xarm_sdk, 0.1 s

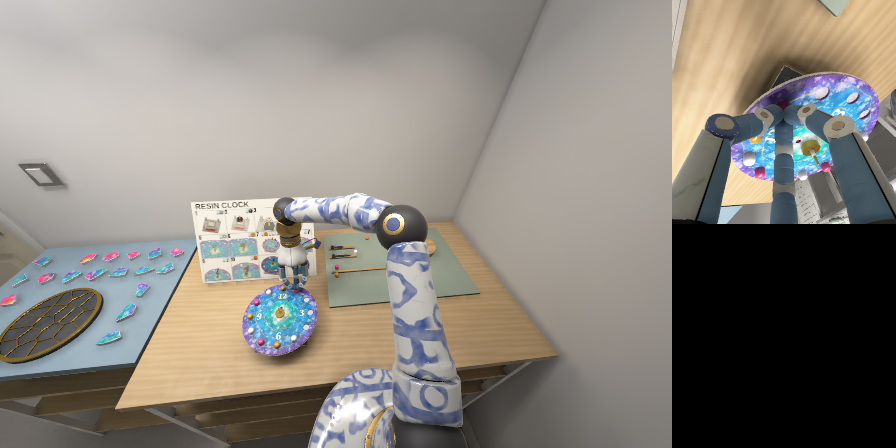R 467 226 97, -29 -1 -96, -96 -2 29, 2, tips 0 -10 146, 7 4 147, -7 4 146. Base. Camera 25 143 704, 77 -8 -64, -10 -99 0
arm.set_servo_cartesian([467.3, 226.1, 96.8, 163.3, 0.0, -88.9])
arm.set_gripper_position(10)
arm.move_thumb(0.0, -9.7, 146.4)
arm.move_index(7.2, 4.0, 146.8)
arm.move_middle(-7.3, 4.1, 146.4)
base.move(0.0, 0.0, 0.0)

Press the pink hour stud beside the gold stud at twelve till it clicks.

arm.set_gripper_position(0)
arm.move_thumb(0.0, -4.7, 146.4)
arm.move_index(3.2, 2.0, 146.8)
arm.move_middle(-3.3, 2.1, 146.4)
base.move(-0.1, 0.0, 0.0)
